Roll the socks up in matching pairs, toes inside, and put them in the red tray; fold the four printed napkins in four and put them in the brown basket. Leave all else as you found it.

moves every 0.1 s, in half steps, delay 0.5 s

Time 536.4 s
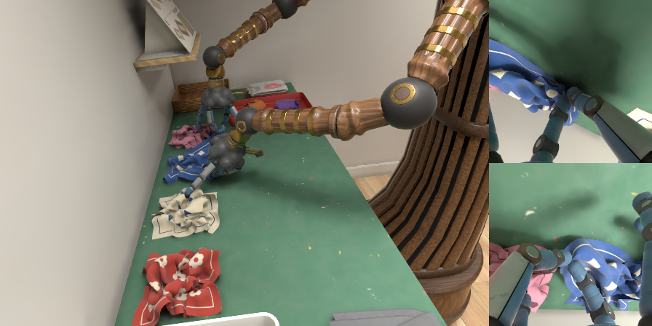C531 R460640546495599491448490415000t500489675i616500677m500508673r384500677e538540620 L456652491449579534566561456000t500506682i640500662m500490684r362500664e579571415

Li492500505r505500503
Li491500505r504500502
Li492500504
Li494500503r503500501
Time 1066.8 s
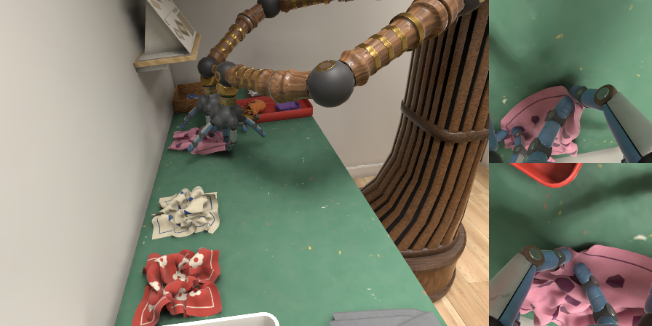C531 R448655579493600502483501401013t500487678i640500661m500520679r360500661e523541643 L468646526488599509535513407000t500512680i646500657m500495672r354500657e544565441

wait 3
Rm500492499
Rm500485492
hold
Rt500500501
Rt500498503
R502502500t500497504
Rt500495504
Rt500493503
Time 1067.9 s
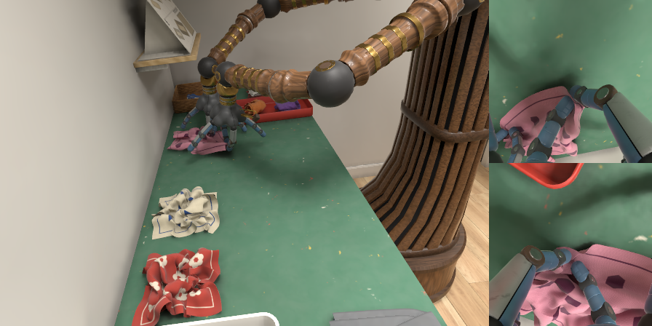C531 R448655580493600502483501401000t500489678i640500661m500508673r360500661e523541643 L468646526488599509535513407000t500512680i646500657m500495672r354500657e544565441

Rt500492502
Rt500491501
Rt500491501
hold
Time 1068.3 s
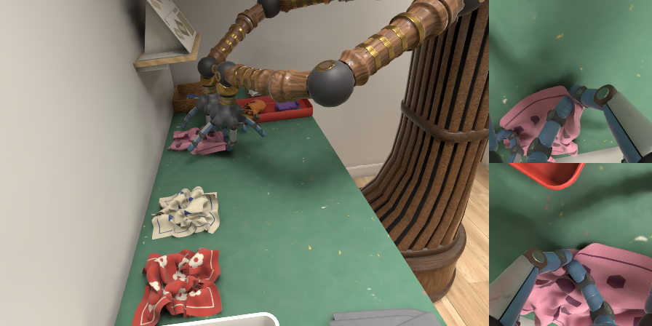C531 R448655580493600503483501401000t500490680i640500661m500506671r360500661e523541643 L468646526488599509535513407000t500512680i646500657m500495672r354500657e544565441

hold
Rt500497504
Rt500502503
Rt500508500
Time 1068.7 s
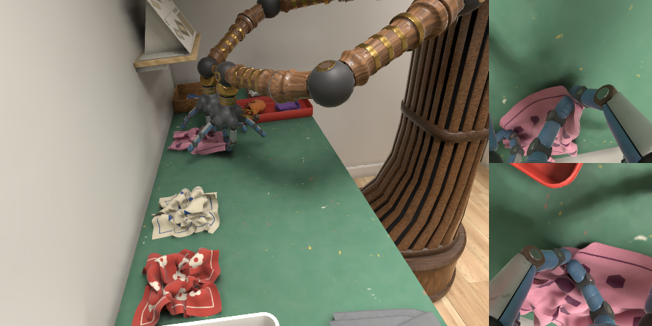C531 R448655579493600503483501401000t500486678i640500661m500505671r360500661e523541642 L468646526488599509535513407000t500512680i646500657m500495672r354500657e544565441

Rt500507500
hold
Rt500506498m500488493
Rt500512491m500488493
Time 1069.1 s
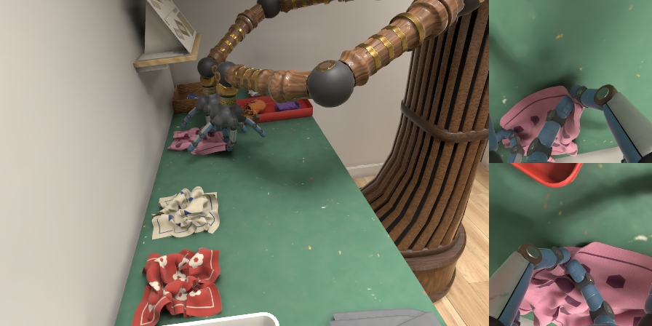C531 R448655580493600503483501401000t500487679i640500661m500505671r360500661e523541642 L468646526488599509535513407000t500512680i646500657m500495672r354500657e544565441

Rt500510491
Rt500510491m500487492
Rt500510490m500488491
Rt500509494m500488492
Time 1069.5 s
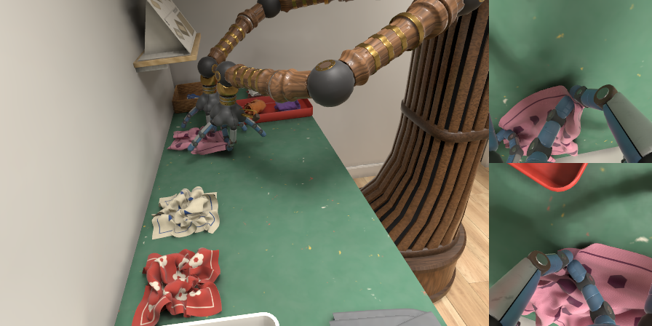C531 R448655580493600503483502402000t500492680i640500661m500506672r360500661e523540643 L468646526488599509535513407000t500512680i646500657m500495672r354500657e544565441

Rt500507496
Rt500507498
hold
Rt500507497
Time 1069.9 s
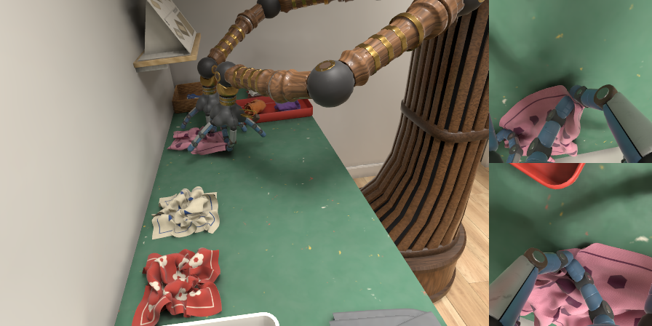C531 R448655580493600503483502401000t500491677i640500661m500502670r360500661e523541642 L468646526488599509535513407000t500512680i646500657m500495672r354500657e544565441

Rm500489492
hold
hold
hold
hold
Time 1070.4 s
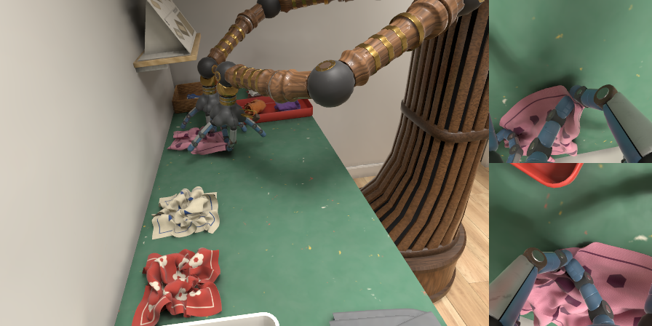C531 R448655579493600503483501401000t500490678i640500661m500502670r360500661e523541642 L468646526488599509535513407000t500512680i646500657m500495672r354500657e544565441

hold
hold
hold
hold
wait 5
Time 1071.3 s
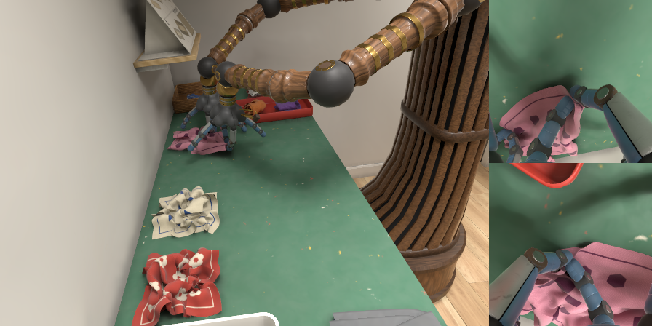C531 R448655579493600503483501401000t500490678i640500661m500502670r360500661e523541642 L468646526488599509535513407000t500512680i646500657m500495672r354500657e544565441

hold
hold
hold
hold
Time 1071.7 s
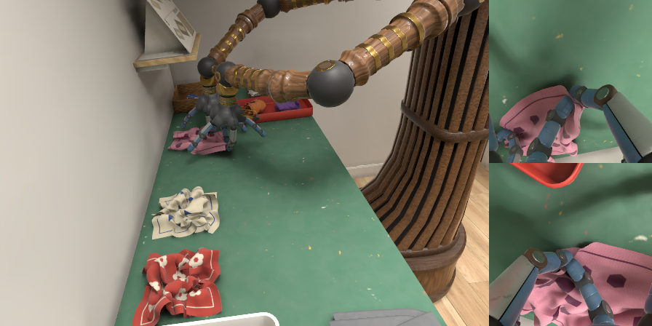C531 R448655579493600503483501401000t500490678i640500661m500502670r360500661e523541642 L468646526488599509535513407000t500512680i646500657m500495672r354500657e544565441

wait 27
Rm500499501
Rm500507501
Rm500507501
Rm500507501
Rt500508495m500510503
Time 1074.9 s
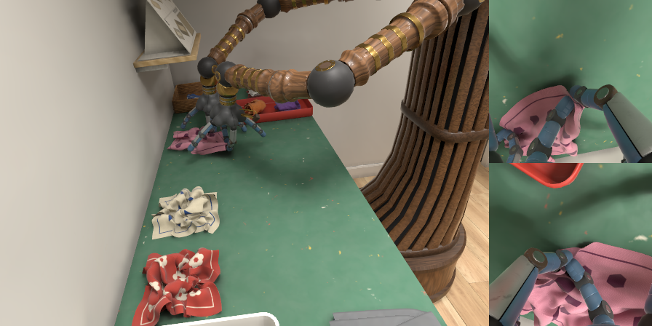C531 R448655579493600503483501401000t500490678i640500661m500502670r360500661e523541642 L468646526488599509535513407000t500512680i646500657m500495672r354500657e544565441

Rt500511493m500511504
Rt500507495m500511504
Rt500501499m500512504
Rt500497502m500512504
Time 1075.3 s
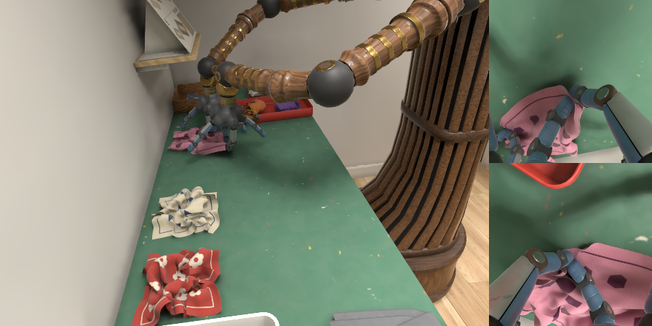C531 R448655580493600503483502402000t500493677i640500661m500507671r360500661e523541643 L468646526488599509535513407000t500512680i646500657m500495672r354500657e544565441

Rm500512503
Rm500512504
Rt500499501m500513504
Rm500515504
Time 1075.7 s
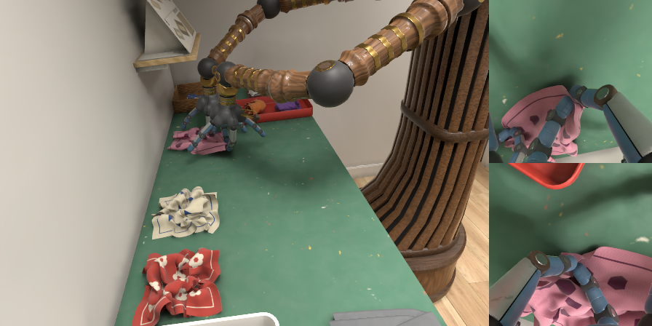C531 R448656580493600503483501401000t500501672i640500661m500519675r360500661e523541643 L468646526488599509535513407000t500512680i646500657m500495672r354500657e544565441

Rm499516505
Rm499517505
Rm499516505
hold
